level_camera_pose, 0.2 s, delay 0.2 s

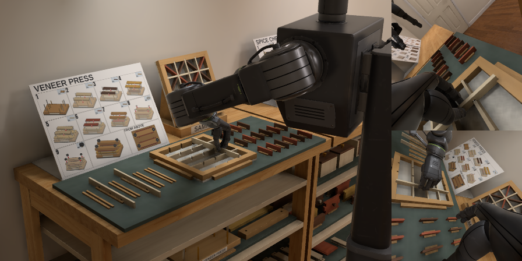R 238 542 1757, 0 100 0, -100 0 2, 81, tips 13 -11 103, 20 89 104, 5 90 105, -9 33 56, -18 32 50. L 80 658 1607, -2 100 2, -73 0 -69, 2, tips 12 -32 104, 18 -47 105, 3 -47 104, -8 -34 56, -18 -33 50. Base. Camera 705, 0 35 94, 100 0 0
R560635689500600500400500502081t500500500i500500500m500500500r500500500l500500500 L520664652498600502427500431002t500500500i500500500m500500500r500500500l500500500 B500500500

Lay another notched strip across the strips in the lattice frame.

L520667652498600503427501431000t500492497i500504499m500504498
